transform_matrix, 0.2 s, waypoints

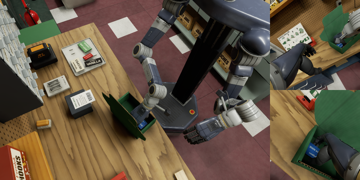R 547 52 898, 0 0 -100, 100 0 0, 46, tips 15 10 125, 23 71 126, 6 70 126, -10 43 56, -22 41 51. L 448 270 1083, 13 -21 -97, -95 26 -18, 60, tips 15 -9 124, 21 -84 125, 4 -84 125, -13 -85 121, -28 -87 109. Base. Camera 827 245 1899, -35 -32 -88, -73 68 5
right matrix: -0.003 1.000 0.001 0.547 1.000 0.003 -0.001 0.052 -0.001 0.001 -1.000 0.898; gripper: 0.046; thumb: 0.015 0.010 0.125; index: 0.023 0.071 0.126; middle: 0.006 0.070 0.126; ring: -0.010 0.043 0.056; little: -0.022 0.041 0.051
left matrix: -0.286 -0.950 0.126 0.448 -0.944 0.257 -0.209 0.270 0.166 -0.178 -0.970 1.083; gripper: 0.060; thumb: 0.015 -0.009 0.124; index: 0.021 -0.084 0.125; middle: 0.004 -0.084 0.125; ring: -0.013 -0.085 0.121; little: -0.028 -0.087 0.109
base: 0.000 0.000 0.000

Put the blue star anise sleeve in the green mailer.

right matrix: -0.003 1.000 0.001 0.547 1.000 0.003 -0.002 0.052 -0.002 0.001 -1.000 0.898; gripper: 0.049; thumb: 0.015 0.008 0.125; index: 0.023 0.073 0.126; middle: 0.006 0.073 0.126; ring: -0.011 0.043 0.055; little: -0.021 0.041 0.051
left matrix: -0.286 -0.950 0.125 0.448 -0.944 0.257 -0.208 0.270 0.166 -0.178 -0.970 1.083; thumb: 0.015 -0.010 0.124; index: 0.020 -0.083 0.125; middle: 0.004 -0.084 0.126; little: -0.027 -0.086 0.109
